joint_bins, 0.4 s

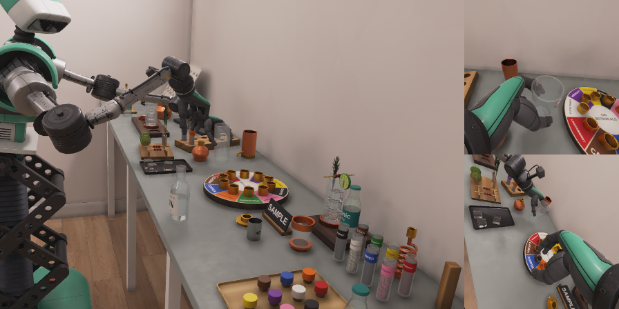R joints 51 65 -21 101 86 -82 -16, 517 -323 228, 0 0 -100, 77 64 0, 40, tips 15 19 124, 23 74 125, 6 74 125, -10 40 66, -21 39 60. L joints 75 8 -72 59 34 -41 92, 711 -98 115, 22 -65 -73, -96 -29 -4, 53, tips 15 -14 124, 24 -82 125, 7 -83 125, -10 -41 58, -22 -41 52. Torso joints 239. Base. Camera 139 -1578 568, 37 88 -30, 93 -36 7

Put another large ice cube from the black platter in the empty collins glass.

128 99 106 141 112 135 126 107 128 128 128 128 128 128 128 128 128 128 128 128 128 128 128 134 161 120 210 71 58 171 101 128 128 128 128 128 128 128 128 128 128 127 127 128 127 127 128 128 128 128
